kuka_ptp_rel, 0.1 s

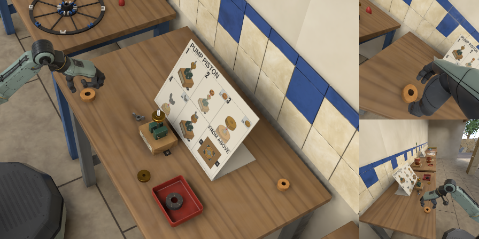R joints 18 -6 136 4 -93 -6, 474 -95 70, 0 -1 -100, 98 -19 0, 69, tips 19 12 149, 31 100 150, 8 100 150, -13 48 80. Torso joints 643. Base. Camera 34 -1309 1469, 37 50 -78, 84 -54 5

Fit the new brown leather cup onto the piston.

PTP_REL {A1 -0.10, A2 -0.05, A3 0.08, A4 -0.08, A5 0.00, A6 0.06}
GRIP(69.7)
